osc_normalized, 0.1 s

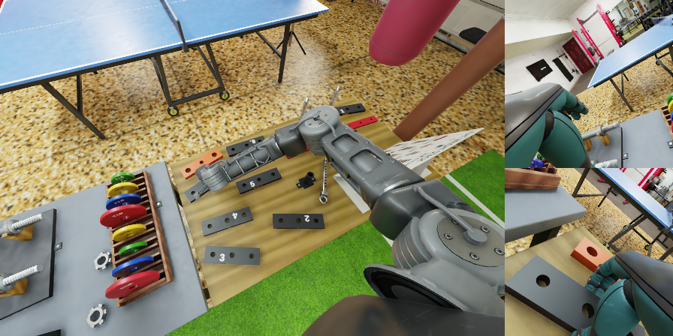R 596 -155 15, 0 0 -100, 100 -9 0, 49, tips 15 15 124, 23 79 125, 6 79 125, -10 40 60. L 499 341 366, 39 -1 -92, -92 0 -39, 96, tips 15 12 123, 21 -106 124, 4 -106 125, -13 -107 122. Base. Head -45 60. Camera 207 -47 760, 35 -35 -87, -71 -71 0

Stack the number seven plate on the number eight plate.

[-0.003, -0.003, 0.013, 0.000, 0.000, 0.000, 0.28, -0.001, 0.008, -0.005, 0.000, 0.000, 0.000, 0.000, 0.000, 0.000, 0.000, 0.002, -0.011, 0.000, 0.000, 0.000, 0.000, 0.000, 0.000, -1.00, 0.000, 0.000, 0.000, 0.000, 0.000, 0.000, 0.000, 0.000, 0.000, 0.000, 0.000, 0.000, 0.000, 0.000, 0.000, 0.000, 0.000]
